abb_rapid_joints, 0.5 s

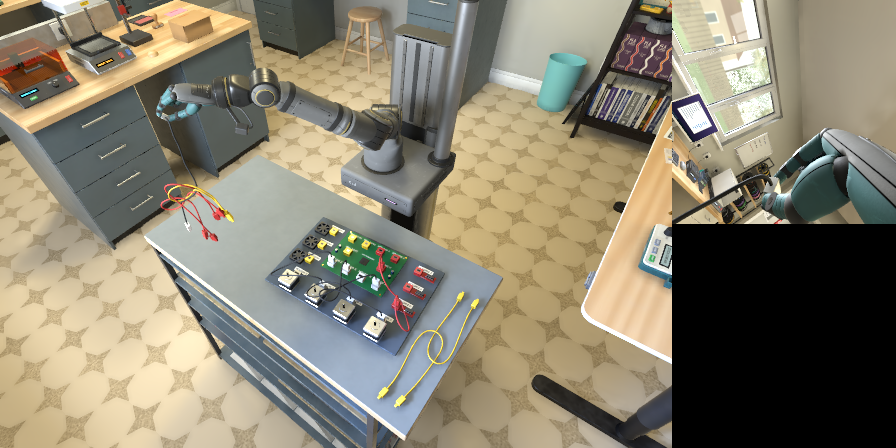R joints -32 65 -117 59 71 35 -10, 655 -167 1307, 48 -67 -56, 60 -22 77, 6, tips 12 26 104, 13 50 105, 5 38 53. Torso joints 508. Base. Camera 1007 602 1758, -51 -45 -73, -62 78 -5
MoveAbsJ [-31.7,65.5,-117.5,59.2,70.7,34.6,-9.8], vmax, fine, tool0;
g_MoveTo 5.8;
Set_thumb [12.2,25.6,104.3];
Set_index [13.3,50.1,105.4];
Set_middle [5.4,37.9,52.5];
Set_torso [508.1];
Set_base [0.0,0.0,0.0];

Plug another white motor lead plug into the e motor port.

MoveAbsJ [-35.8,58.2,-112.6,64.2,74.3,38.3,-28.5], vmax, fine, tool0;
g_MoveTo 0.0;
Set_thumb [15.3,45.9,96.4];
Set_index [17.0,30.2,96.9];
Set_middle [5.4,38.0,52.5];
